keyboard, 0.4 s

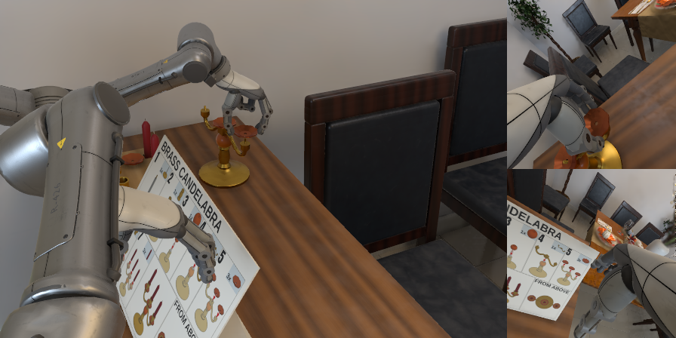R -116 517 572, 1 100 0, 97 -1 25, 104, tips 9 -10 133, 25 112 135, 7 113 135, -11 113 131. L -2 625 1175, 0 100 0, -95 0 -32, 51, tips 13 -16 134, 26 -83 136, 7 -84 135, -11 -45 64. Base. Camera 806, 1 53 85, 100 -2 0

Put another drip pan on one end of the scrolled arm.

L> f20 x15
